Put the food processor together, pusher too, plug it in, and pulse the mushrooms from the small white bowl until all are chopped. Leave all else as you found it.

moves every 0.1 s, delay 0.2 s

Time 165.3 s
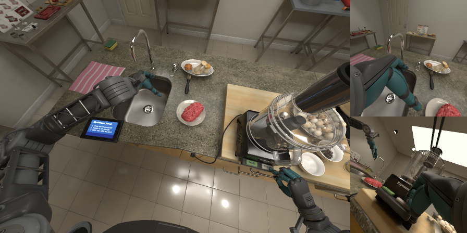C566 R606640246480565574483424562000t521544580i518546624m506544574r490540567e631541199 L478610338558579521533500406096t515512623i521396625m504394626r487393622e379598267

R500506500
hold
hold
Ri499499500
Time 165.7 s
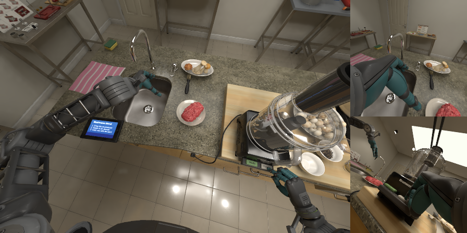C566 R606643246480564574483423562000t521544580i518548625m506544574r490540567e632545197 L478610338558579521533500406096t515512623i521396625m504394626r487393622e379598267

hold
hold
hold
R500497500
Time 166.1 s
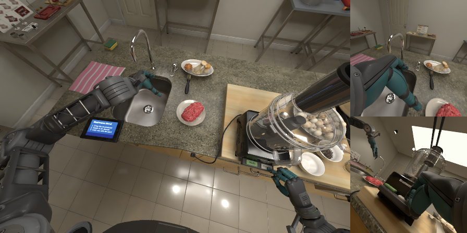C566 R606643246480564574483423562000t521544580i517548624m506544574r490540567e632545197 L478610338558579521533500406096t515512623i521396625m504394626r487393622e379598267

R500491500
R500490500e496490508
R500494501
R500502501
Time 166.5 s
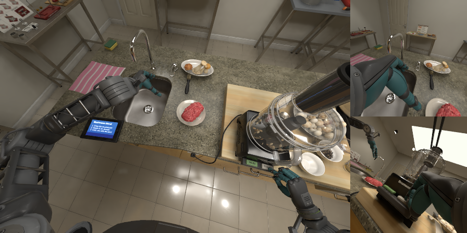C566 R606641246480564574483424562000t521544580i517547624m506544574r490540567e632543198 L478610338558579521533500406096t515512623i521396625m504394626r487393622e379598267

R500510500
R500511499
hold
R500502500i500501500
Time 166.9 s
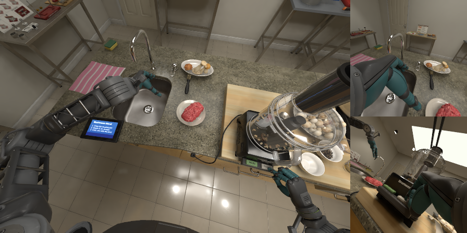C566 R606643246480564574483423562000t521544580i517547624m506544574r490540567e632543199 L478610338558579521533500406096t515512623i521396625m504394626r487393622e379598267

hold
Ri500502501
hold
Ri499503501
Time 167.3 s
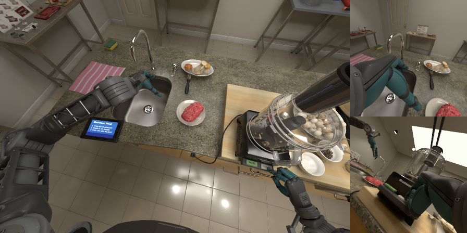C566 R606644246480564574483423562000t521544580i517547624m506544574r490540567e632545198 L478610338558579521533500406096t515512623i521396625m504394626r487393622e378598267

Ri499501500
R499497500
R500491501
R500489501i500502501
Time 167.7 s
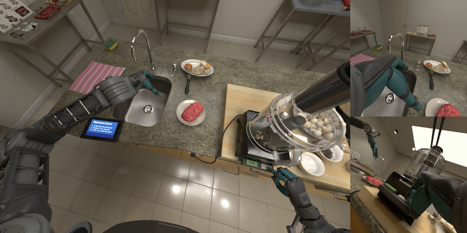C566 R606643246480564574483424562000t521544580i517549625m506544574r490540567e632545198 L478610338558579521533500406096t515512623i521396625m504394626r487393622e378598267

Ri500498500
Ri500498500
hold
hold
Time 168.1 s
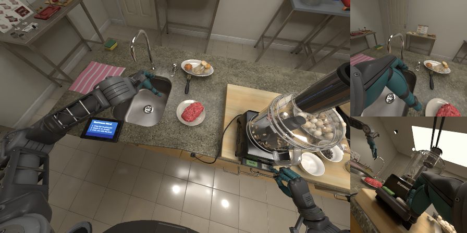C566 R606640246480565574483424562000t521544580i517549625m506544574r490540567e631541199 L478610338558579521533500406096t515512623i521396625m504394626r487393622e379598267

hold
hold
hold
hold
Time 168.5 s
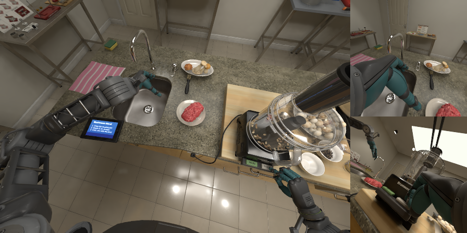C566 R606640246480564574483424562000t521544580i517548624m506544574r490540567e631542199 L478610338558579521533500406096t515512623i521396625m504394626r487393622e379598267

hold
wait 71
R499497495
R497494489
R495491480
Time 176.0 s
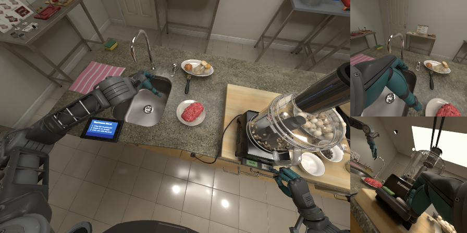C566 R606640246480564574483424562000t521544580i517548624m506544574r490540567e631542199 L478610338558579521533500406096t515512623i521396625m504394626r487393622e379598267

R493488472e497494506
R491484464e496493507
R489482460500500501500e497494506
R490483462e498496500
